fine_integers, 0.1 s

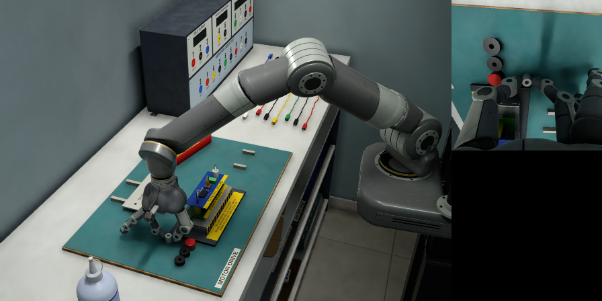R 641 261 38, 0 0 -100, 100 -10 0, 13, tips 0 -19 176, 30 118 162, 0 17 178, -30 114 166. Base. Camera 207 1214 992, 23 -80 -55, -96 -27 -1
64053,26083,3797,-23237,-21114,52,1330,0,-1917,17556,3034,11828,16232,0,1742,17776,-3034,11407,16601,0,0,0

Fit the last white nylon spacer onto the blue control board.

64033,26084,6222,-23238,-21119,33,59,0,-1137,17270,3034,11017,16836,0,644,17360,-3034,10922,16888,0,0,-3
